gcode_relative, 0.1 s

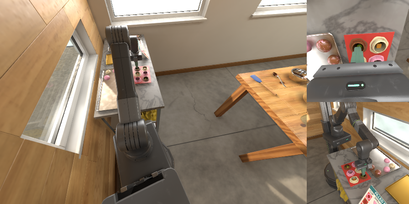R 737 -194 54, 0 0 -100, -24 -97 0, 0. Base. Camera -101 -27 692, 52 -21 -83, -37 -93 0

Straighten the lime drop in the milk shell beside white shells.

G91 G1 X-0.4 Y0.0 Z-3.2
